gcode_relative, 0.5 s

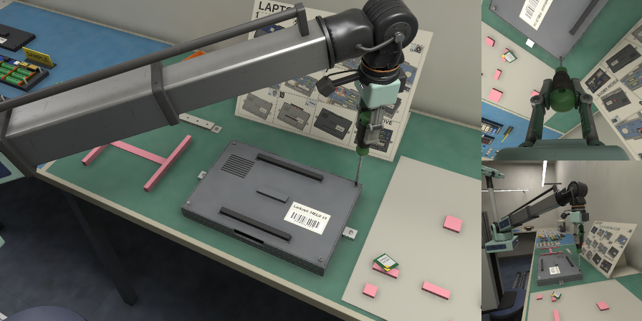R 597 -738 202, 0 0 -100, 78 62 0, 31. Base. Camera -58 -847 820, 58 35 -74, 46 -88 -6

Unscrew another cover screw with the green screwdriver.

G91 G1 X-3.2 Y2.1 Z0.1 A0.0 B0.0 C64.2 S21.7
